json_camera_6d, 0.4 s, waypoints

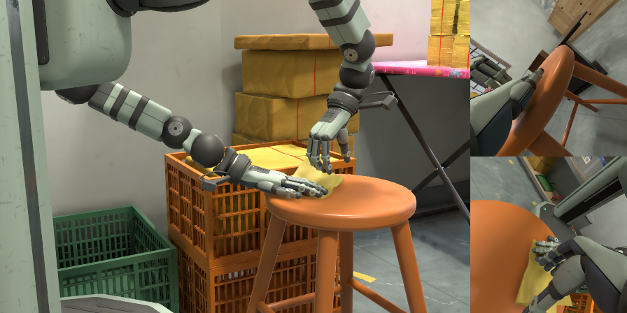R 190 21 1042, 5 97 25, -77 20 -60, 56, tips 5 -21 98, 18 48 105, 3 48 105, -11 48 102. L 98 117 1031, 40 91 12, -89 35 28, 25, tips 47 -88 62, 22 -121 81, 4 -130 84, -15 -122 81. Camera 748, -2 -98 -22
{"right": {"position": [0.190, 0.021, 1.042], "rotation": [0.631, 0.161, -0.759, -0.774, 0.197, -0.602], "gripper": 0.056, "thumb": [0.005, -0.021, 0.098], "index": [0.018, 0.048, 0.105], "middle": [0.003, 0.048, 0.105], "ring": [-0.011, 0.048, 0.102]}, "left": {"position": [0.098, 0.117, 1.031], "rotation": [-0.214, 0.222, -0.951, -0.893, 0.351, 0.283], "gripper": 0.025, "thumb": [0.047, -0.088, 0.062], "index": [0.022, -0.121, 0.081], "middle": [0.004, -0.130, 0.084], "ring": [-0.015, -0.122, 0.081]}}

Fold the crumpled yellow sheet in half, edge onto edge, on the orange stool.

{"right": {"position": [0.188, 0.044, 1.043], "rotation": [0.641, 0.157, -0.751, -0.766, 0.199, -0.611], "gripper": 0.056, "thumb": [0.005, -0.023, 0.097], "index": [0.018, 0.048, 0.105], "middle": [0.003, 0.047, 0.105], "ring": [-0.011, 0.049, 0.102]}, "left": {"position": [0.098, 0.118, 1.031], "rotation": [-0.215, 0.221, -0.951, -0.895, 0.345, 0.283], "gripper": 0.024, "thumb": [0.047, -0.087, 0.062], "index": [0.022, -0.121, 0.081], "middle": [0.004, -0.127, 0.088], "ring": [-0.014, -0.121, 0.082]}}
